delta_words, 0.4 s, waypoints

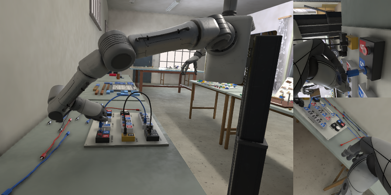R 359 97 1566, 0 100 0, -93 0 -37, 104, tips 9 -10 133, 25 112 135, 7 113 135, -11 113 131. L -203 301 890, 18 60 78, -98 2 21, 0, tips 19 -45 122, 20 -58 124, 7 -49 68, -11 -47 60. Base. Camera 400, 1 20 98, 100 -5 0

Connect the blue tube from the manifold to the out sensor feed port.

R right 0t500500500i500500500m500500500r500500500 L down 4t503476487i505524484m500501500r500500500 B500500500
